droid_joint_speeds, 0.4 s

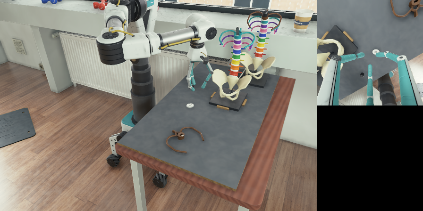R joints 85 61 -80 114 -91 89 34, 450 -201 870, 0 9 -100, -95 -32 -3, 42, tips 0 -27 200, 24 14 200, -24 14 200. Torso joints 287. Base. Camera 824 -1169 1451, -43 71 -55, 87 50 -4

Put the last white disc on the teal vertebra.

[-0.19, -0.02, -0.12, 0.08, -0.28, -0.08, 0.14, 0.76, 0.000, 0.000, 0.000, 0.000, 0.000, 0.000, 0.000, 0.000, 0.000, 0.000, 0.000, 0.000, 0.000]
